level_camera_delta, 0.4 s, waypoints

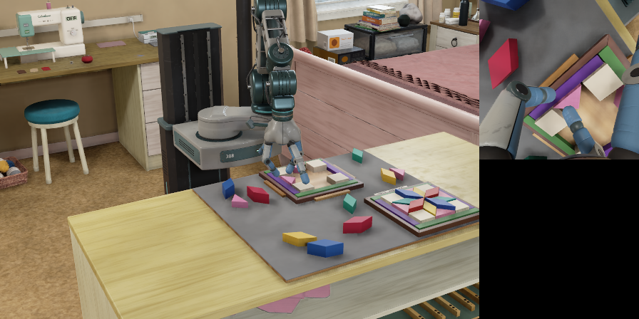R 104 754 1731, 0 100 0, 89 0 46, 21, tips 0 -20 157, 124 0 138, 0 20 157, -124 0 138. Base. Camera 825, -1 38 92, 100 3 0

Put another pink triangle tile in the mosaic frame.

R365505398500486500501t500500500i499500501m500500500r500500501 B500500500
